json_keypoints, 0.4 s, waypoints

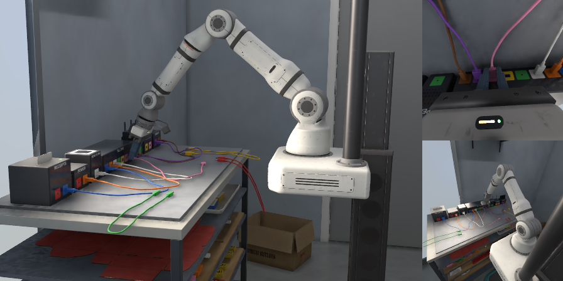R 699 -45 45, 37 0 -93, -1 100 0, 16. Base. Camera -19 1758 434, 22 -96 -17, -97 -23 0
{"arm": {"points": [654.6, -45.8, 157.0, 699.1, -63.4, 45.5, 698.6, -27.6, 45.4]}, "base": [0.0, 0.0, 0.000]}

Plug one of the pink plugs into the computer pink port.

{"arm": {"points": [662.5, -45.3, 155.0, 709.3, -55.2, 44.4, 709.0, -35.2, 44.3]}, "base": [0.1, 0.0, 0.000]}
